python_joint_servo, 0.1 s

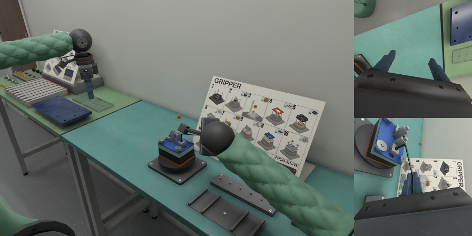R joints 54 47 -59 128 -146 57 -38, 745 -64 1000, 72 50 -48, 48 13 87, 3. L joints 104 63 -98 98 96 -93 -11, 784 459 1064, 0 0 -100, 71 71 0, 88. Torso joints 638. Camera 6 -389 1487, 77 44 -46, 47 -88 -5
right.servo_j([0.939, 0.816, -1.022, 2.227, -2.553, 0.998, -0.661])
right.gripper.move(0.003)
left.servo_j([1.810, 1.101, -1.715, 1.704, 1.682, -1.617, -0.185])
left.gripper.move(0.088)
torso.move(0.638)

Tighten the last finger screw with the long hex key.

right.servo_j([0.928, 0.793, -1.017, 2.249, -2.620, 1.086, -0.596])
right.gripper.move(0.000)
